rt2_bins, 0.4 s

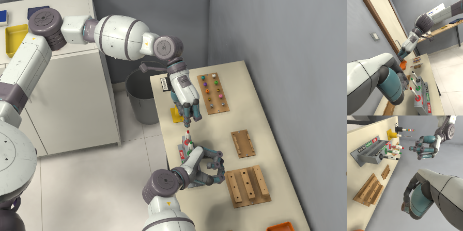R 760 -77 1002, 84 -29 -47, 36 93 5, 0, tips 24 49 132, 28 66 135, 9 55 85. L 722 140 988, -4 -34 -94, -20 92 -33, 0, tips 30 -55 100, 26 -60 154, 8 -54 93. Base. Camera 416 -693 2241, 17 56 -81, 94 -34 -3

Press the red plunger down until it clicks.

0 128 128 128 128 128 128 255 128 128 128 128 128 128 128 128 128 128 128 123 128 128 128 255 128 128 128 128 128 128 128 128 128 128 128 128
